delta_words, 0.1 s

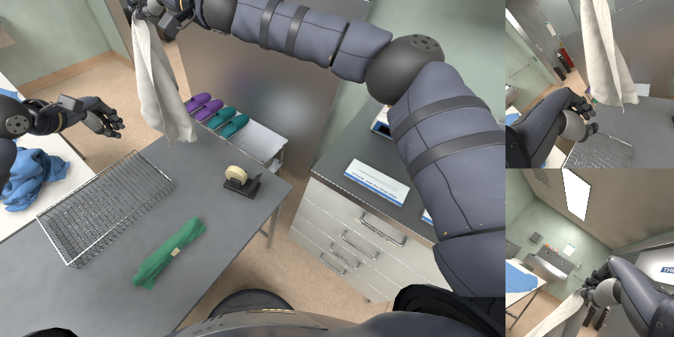R -248 169 544, -71 58 40, -49 -82 31, 0, tips 14 38 125, 21 50 126, 2 49 126, -13 47 122, -27 49 109. L -351 389 403, 23 95 20, 10 18 -98, 12, tips 15 -34 124, 21 -60 126, 4 -60 125, -13 -61 121, -27 -63 109. Base. Head -6 54. Camera 1531, 0 81 58, 100 0 0

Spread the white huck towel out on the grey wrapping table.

R right 0 open 1t505536481i497479490m503490495r500501500l500500500 L open 1t500501500i500500500m500500500r500499500l500500500 E499500
